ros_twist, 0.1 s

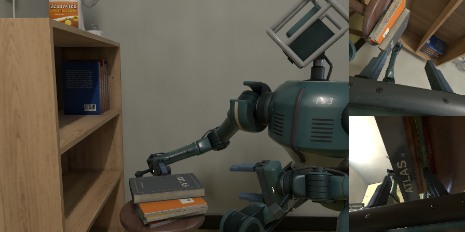R 259 -448 103, 50 87 -1, -1 0 -100, 62. L 321 -67 218, 8 -98 -20, 28 -17 95, 76. Camera 996 397 528, -67 -72 -16, -73 68 0

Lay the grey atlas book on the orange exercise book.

right_twist: {linear: {x: -0.052, y: -0.101, z: 0.038}, angular: {x: 0.00, y: 0.00, z: 0.00}}
right_gripper: {position: 0.062}
left_twist: {linear: {x: 0.000, y: 0.000, z: 0.000}, angular: {x: 0.00, y: 0.00, z: 0.00}}
left_gripper: {position: 0.076}
